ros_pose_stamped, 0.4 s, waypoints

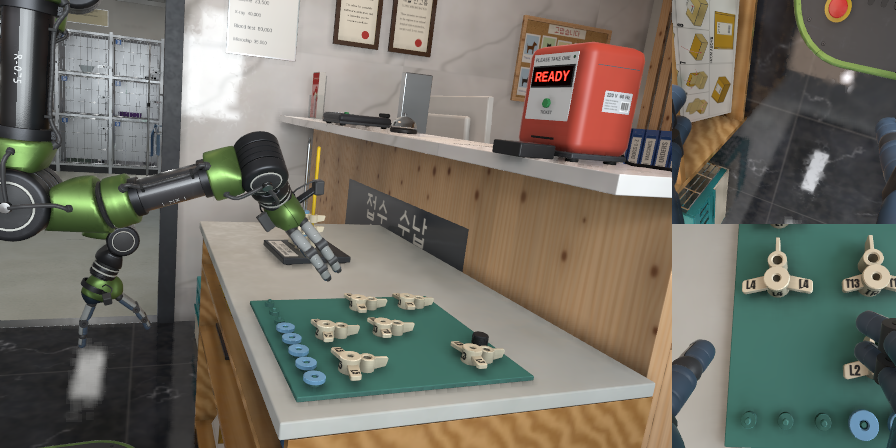R 505 -200 852, 61 2 -79, 4 -100 0, 99, tips 0 -59 146, 12 57 147, -12 58 147. L 165 226 548, 24 2 -97, -97 -7 -24, 126, tips 0 75 145, 12 -74 147, -12 -74 147. Base. Camera 172 -1076 1118, 38 90 -21, 93 -36 9
right_pose: {position: {x: 0.5053, y: -0.2004, z: 0.8520}, orientation: {x: -0.946, y: -0.019, z: -0.324, w: 0.004}}
right_gripper: {position: 0.0992}
right_thumb: {thumb_x: 0.0000, thumb_y: -0.0587, thumb_z: 0.1456}
right_index: {index_x: 0.0115, index_y: 0.0572, index_z: 0.1469}
right_middle: {middle_x: -0.0115, middle_y: 0.0580, middle_z: 0.1469}
left_pose: {position: {x: 0.1648, y: 0.2264, z: 0.5483}, orientation: {x: -0.727, y: 0.675, z: -0.084, w: 0.090}}
left_gripper: {position: 0.1261}
left_thumb: {thumb_x: 0.0000, thumb_y: 0.0752, thumb_z: 0.1454}
left_index: {index_x: 0.0115, index_y: -0.0741, index_z: 0.1465}
left_middle: {middle_x: -0.0115, middle_y: -0.0741, middle_z: 0.1465}
base: {forward: 0.0000, left: 0.0000, turn_left: 0.000}

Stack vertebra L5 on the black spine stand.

right_pose: {position: {x: 0.4855, y: -0.3709, z: 0.8278}, orientation: {x: -0.926, y: -0.028, z: -0.376, w: -0.028}}
right_gripper: {position: 0.0997}
right_thumb: {thumb_x: 0.0000, thumb_y: -0.0592, thumb_z: 0.1459}
right_index: {index_x: 0.0115, index_y: 0.0575, index_z: 0.1469}
right_middle: {middle_x: -0.0115, middle_y: 0.0584, middle_z: 0.1469}
left_pose: {position: {x: 0.1649, y: 0.2265, z: 0.5483}, orientation: {x: -0.727, y: 0.675, z: -0.083, w: 0.090}}
